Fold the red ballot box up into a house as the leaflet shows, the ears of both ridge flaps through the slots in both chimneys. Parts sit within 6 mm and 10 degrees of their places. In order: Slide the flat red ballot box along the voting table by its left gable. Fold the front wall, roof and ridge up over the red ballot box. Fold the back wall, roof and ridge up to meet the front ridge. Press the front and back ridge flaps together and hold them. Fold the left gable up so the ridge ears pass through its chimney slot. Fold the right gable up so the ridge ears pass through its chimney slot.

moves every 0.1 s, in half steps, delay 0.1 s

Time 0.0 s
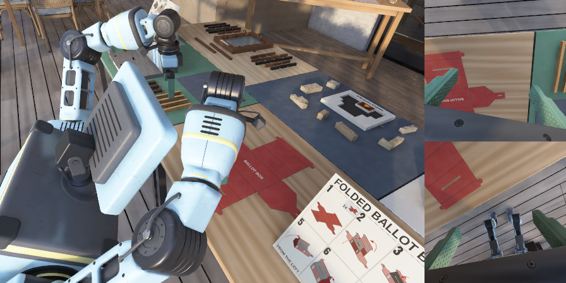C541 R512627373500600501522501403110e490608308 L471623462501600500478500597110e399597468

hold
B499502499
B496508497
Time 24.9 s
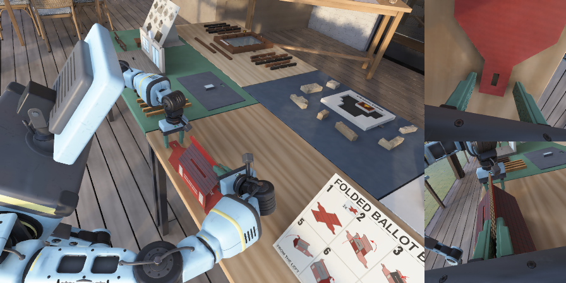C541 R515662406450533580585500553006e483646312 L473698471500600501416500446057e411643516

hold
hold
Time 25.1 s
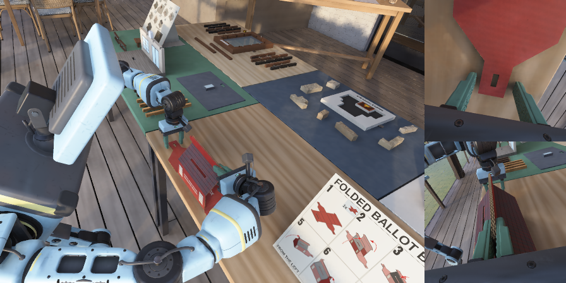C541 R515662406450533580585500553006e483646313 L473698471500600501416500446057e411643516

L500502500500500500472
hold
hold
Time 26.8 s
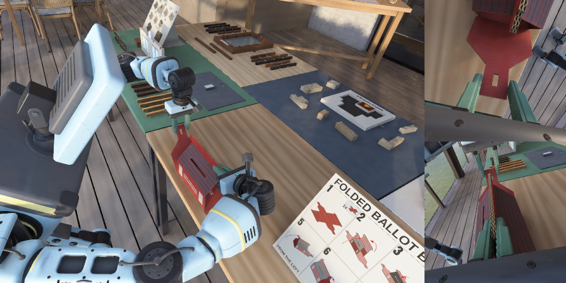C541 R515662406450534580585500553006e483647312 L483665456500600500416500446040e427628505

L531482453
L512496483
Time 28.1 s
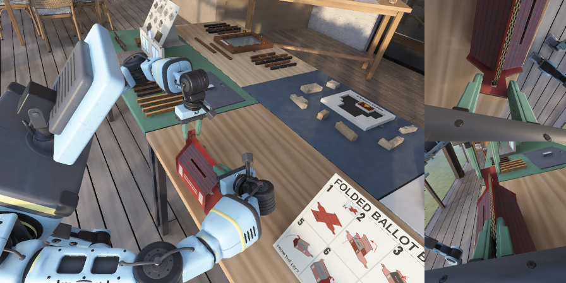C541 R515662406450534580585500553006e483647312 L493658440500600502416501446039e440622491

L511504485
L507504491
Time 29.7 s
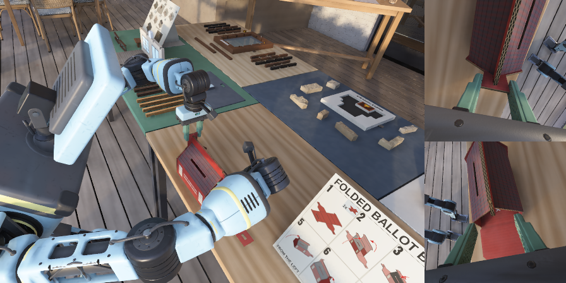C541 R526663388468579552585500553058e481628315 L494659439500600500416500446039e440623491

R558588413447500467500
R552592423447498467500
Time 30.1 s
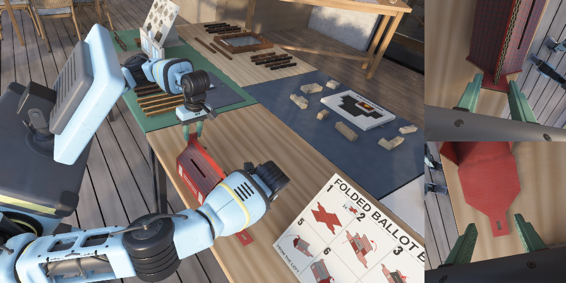C541 R538679369490598516585500553058e481627316 L494659439500600500416500446039e440623491

R512532481481500488500
R503512494494500495500
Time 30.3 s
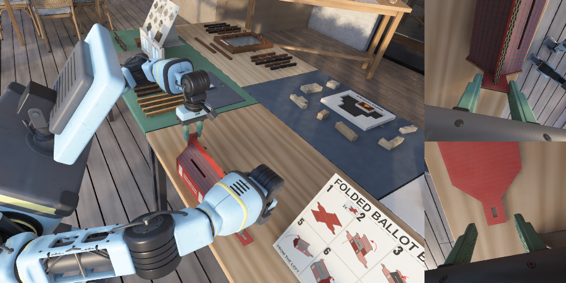C541 R541686365498600503585500553058e480626317 L494659439500600500416500446039e440623491

hold
hold
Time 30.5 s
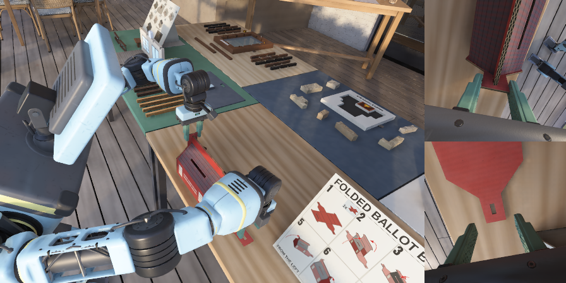C541 R542687364500600500585500553058e480626317 L494659439500600500416500446039e440623491

R493532505
R489560507500502500500
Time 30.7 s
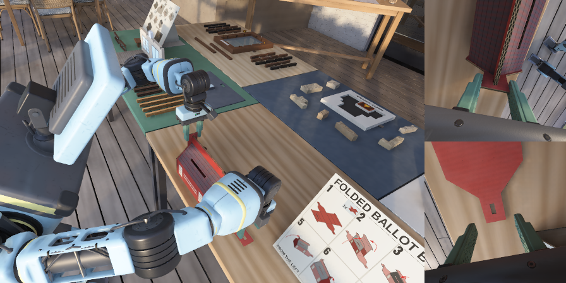C541 R542687364500600500585500553058e480626317 L494659439500600500416500446039e440623491

R492560503
R498538500
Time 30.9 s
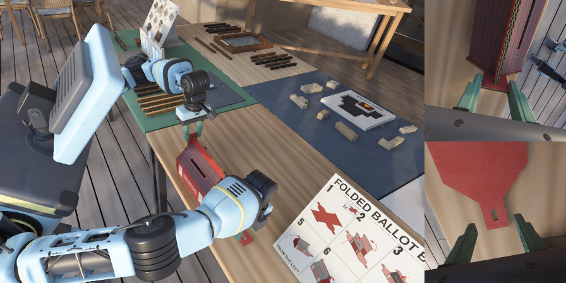C541 R540694365500600500585500553058e481629316 L494659439500600500416500446039e440623491

R500522500
R500512500
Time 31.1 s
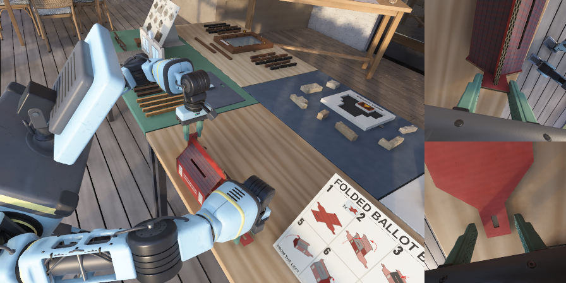C541 R540698365500600500585500553058e481630316 L494659439500600500416500446039e440623491

hold
hold
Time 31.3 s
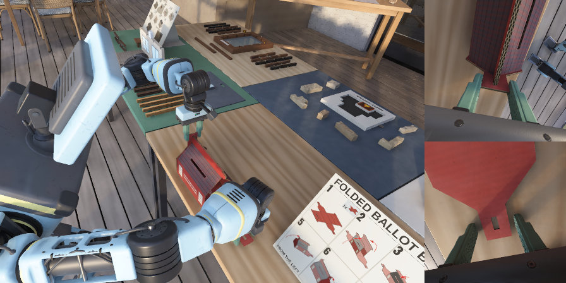C541 R540699365500600500585500553058e482631316 L494659439500600500416500446039e440623491

hold
R500506502500500502473
hold
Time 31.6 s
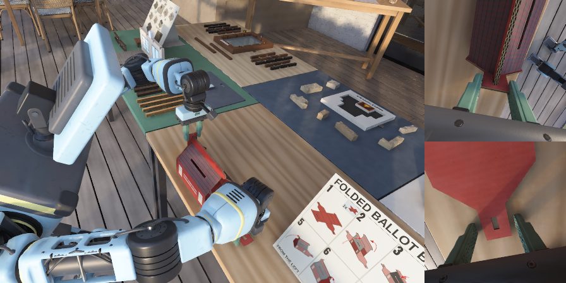C541 R540699365501600500585499553058e482631316 L494659439500600500416500446039e440623491

R498506500
hold
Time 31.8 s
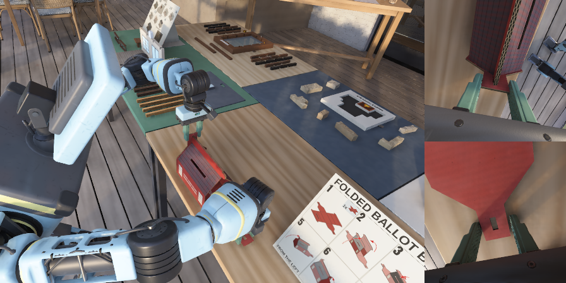C541 R540699365501600501585499552040e482631316 L494659439500600500416500446039e440623491

R496500500500500502497
R496476502
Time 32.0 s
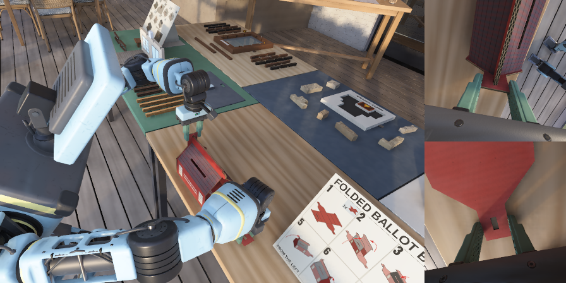C541 R540699365501600501585499552039e482631316 L494659439500600500416500446039e440623491

R494444503
R491424513
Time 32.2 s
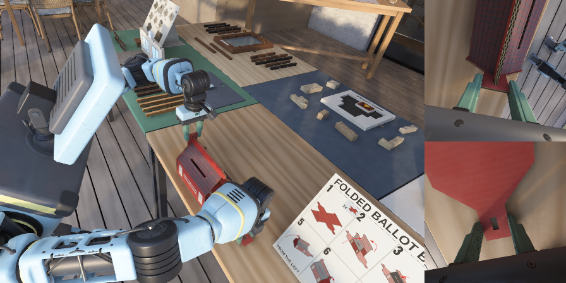C541 R540698365500600500585500552040e481630316 L494659439500600500416500446039e440623491

R488424519
R483424529
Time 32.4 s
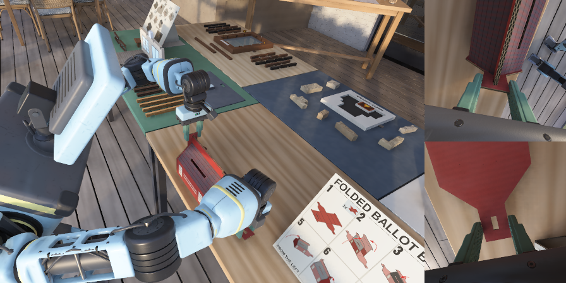C541 R539689366500600500585500553040e480626316 L494659439500600500416500446039e440623491

R476422538
R469426547
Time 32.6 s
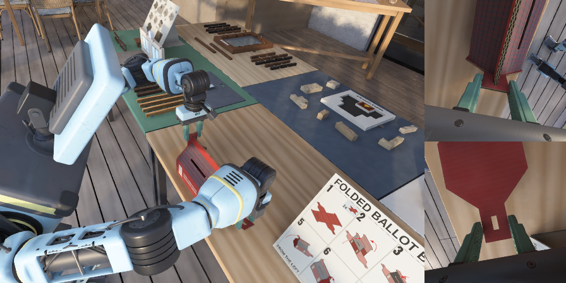C541 R538681369500600500585500553040e479622318 L494659439500600500416500446039e440623491

R467434555
R462444563
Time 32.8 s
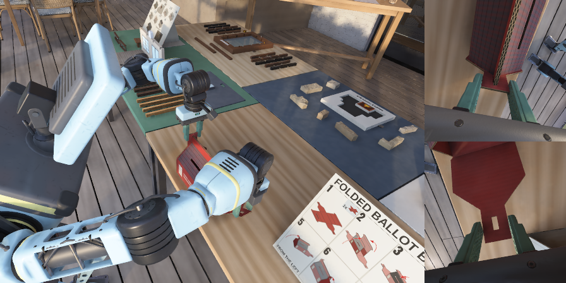C541 R535673374500600500585500552040e478618321 L494659439500600500416500446039e440623491

R457452568
R455464570
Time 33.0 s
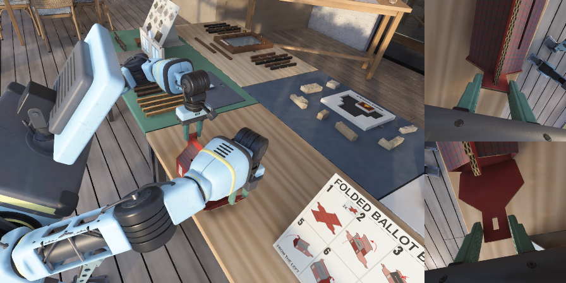C541 R531666380500600500585500552040e476616326 L494659439500600500416500446039e440623491

R457476568500500500490
R469488551
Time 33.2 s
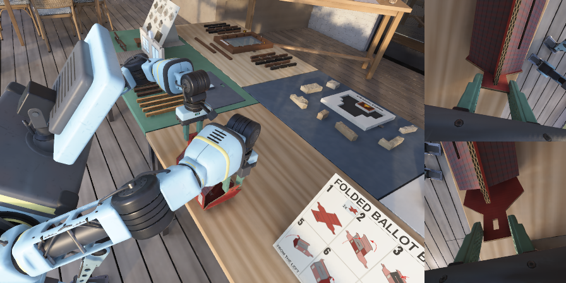C541 R526662388500600500585500552040e474613331 L494659439500600500416500446039e440623491

R479496532
R486500525502498502500
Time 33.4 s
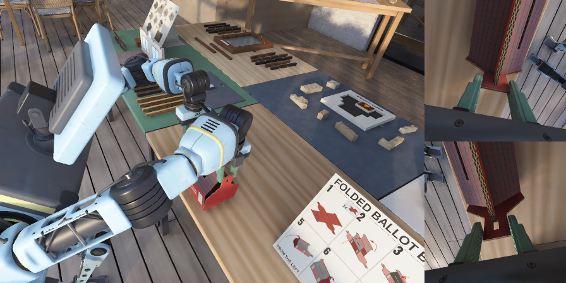C541 R522660395501600499585500552039e472612336 L494659439500600500416500446039e440623491

R486500525
R486502525
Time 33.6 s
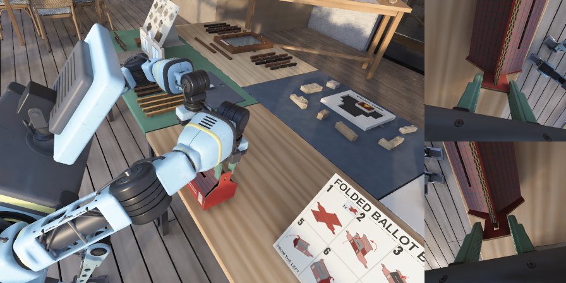C541 R520660397501600499585500552039e472613338 L494659439500600500416500446039e440623491

R486502521
R491504515
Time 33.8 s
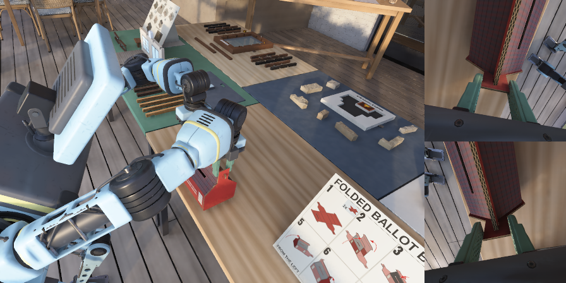C541 R519660399501600499585500552039e472613339 L494659439500600500416500446039e440623491

hold
hold
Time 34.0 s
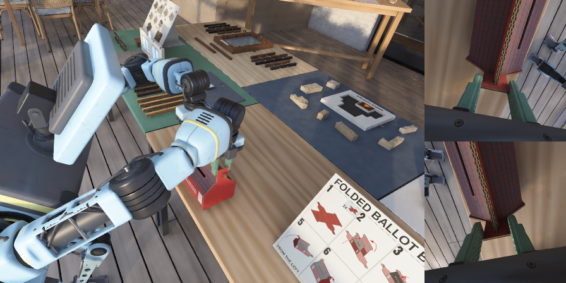C541 R518660400501600499585500552039e471613339 L494659439500600500416500446039e440623491

R495504508502500502513 L503500494500500500513
hold
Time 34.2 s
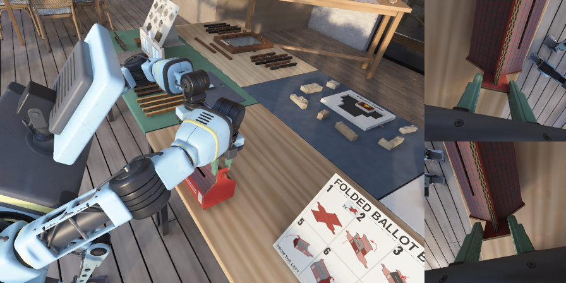C541 R518660400501600499585500552039e471613339 L494659439500600500416500446039e440623491

hold
hold
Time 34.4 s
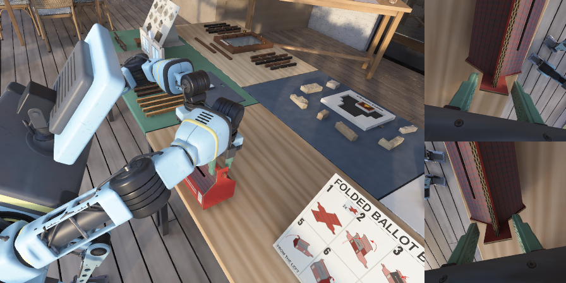C541 R518660401500600500585500552052e471613340 L494659438500600501416500446052e441623491

R502498496500500500528 L498498504500500500528
R509486485 L493486515
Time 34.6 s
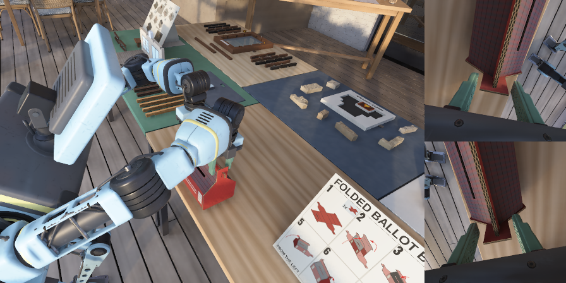C541 R518660401500600500585500552052e471613340 L494659438500600501416500446052e441622491

R517472471 L481472526
R519462448 L460462538
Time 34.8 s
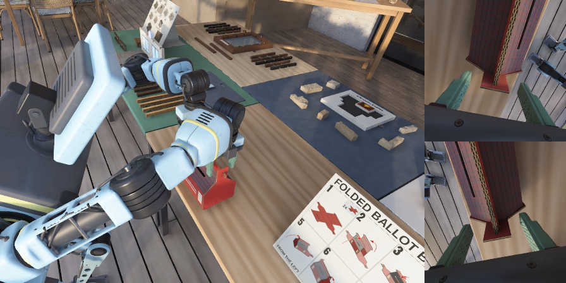C541 R518659400500600500585500552080e471613339 L493658440500600501416500446079e440622491

R519460427e499470444 L441458549
R512468419 L431464546
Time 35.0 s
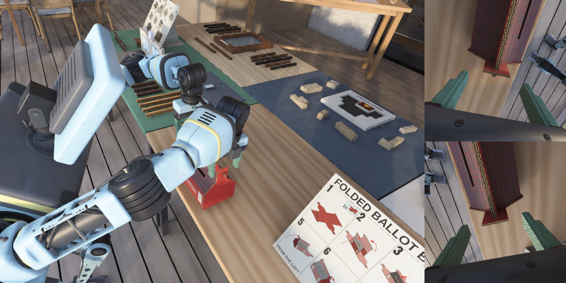C541 R521655395500600500585500552080e472611336 L490654444500600500416500446080e436621495

R503478426 L435478534e448494539
R500490456 L460490518
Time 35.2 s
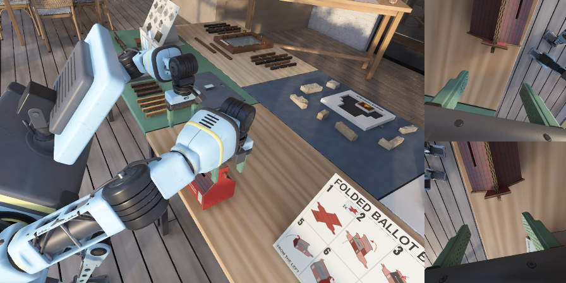C541 R522651386500600500585500552080e471607328 L482649449500600500416500446080e430621500

R502498484
hold
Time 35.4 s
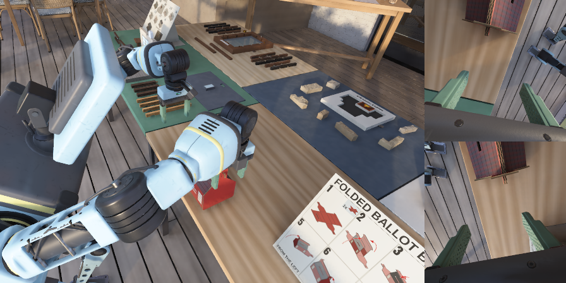C541 R522650380500600500585500552080e471605322 L477648451500600500416501446080e426620503

hold
hold
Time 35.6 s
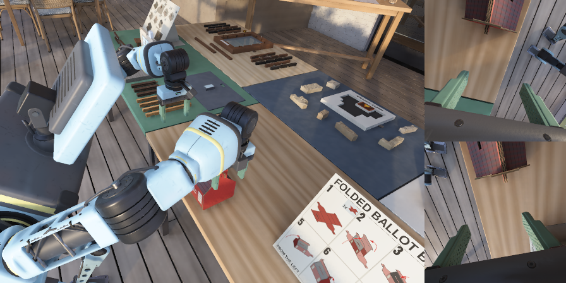C541 R522650380500600500585500552080e472605322 L477648452500600500416500446080e426620503

hold
L500500500
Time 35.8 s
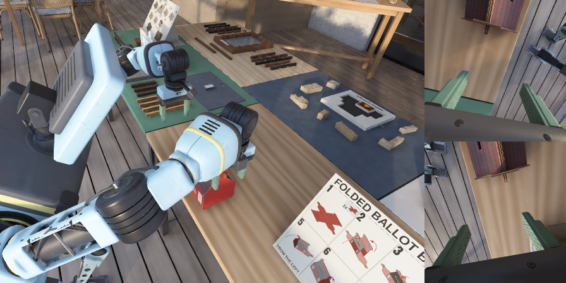C541 R522650380500600500585500552080e472605322 L477648451500600500416500446080e426620503

hold
hold
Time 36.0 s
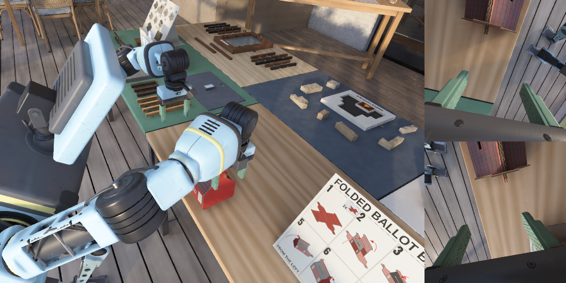C541 R522650380500600500585500552080e471605322 L477648452500600500416500446080e426620503

hold
hold
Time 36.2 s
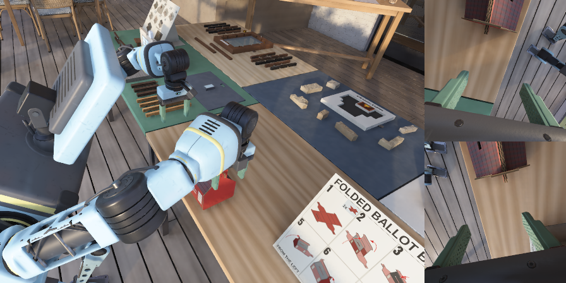C541 R522650380500600500585500552080e472605323 L477648452500600500416500446080e426620503

hold
hold
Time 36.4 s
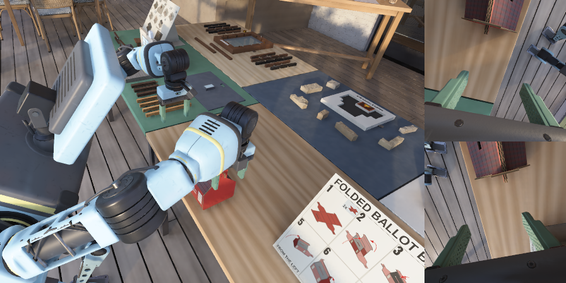C541 R522650380500600500585500552080e472605323 L477648451500600500416500446080e426620503

done
